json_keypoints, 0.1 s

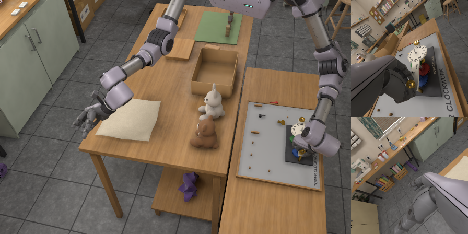R 774 -275 354, 87 -8 -49, -31 -86 -40, 96, tips 15 -12 123, 26 105 124, 5 106 125, -16 106 122, -40 102 103. L 228 438 90, -1 -4 -100, 65 76 -3, 18, tips 15 -31 124, 22 -64 125, 5 -64 125, -12 -43 56, -28 -40 51. Base. Camera 1211 526 1305, -53 -41 -74, -56 83 -6
{"right": {"points": [670.2, -265.4, 412.9, 792.4, -225.5, 377.5, 756.4, -325.3, 330.7], "thumb": [15.0, -12.1, 123.1], "index": [25.9, 105.4, 124.4], "middle": [5.0, 106.3, 125.3], "ring": [-16.1, 106.2, 121.7], "little": [-39.7, 102.0, 103.2]}, "left": {"points": [229.2, 442.3, 210.3, 240.8, 452.2, 89.8, 215.8, 423.2, 91.1], "thumb": [15.0, -30.7, 123.5], "index": [22.0, -64.1, 125.0], "middle": [5.0, -63.7, 124.6], "ring": [-11.8, -42.7, 55.8], "little": [-27.8, -40.4, 50.6]}, "base": [0.0, 0.0, 0.000]}

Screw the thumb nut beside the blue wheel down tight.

{"right": {"points": [670.2, -265.6, 412.9, 792.3, -225.6, 377.4, 756.3, -325.5, 330.7], "thumb": [15.0, -12.0, 123.1]}, "left": {"points": [232.4, 440.3, 211.2, 238.4, 444.4, 90.9, 219.2, 430.7, 91.8], "thumb": [17.0, -45.5, 119.5], "index": [21.0, -55.5, 122.6], "middle": [5.0, -57.4, 122.5], "ring": [-11.6, -42.7, 55.7], "little": [-27.5, -40.1, 50.8]}}
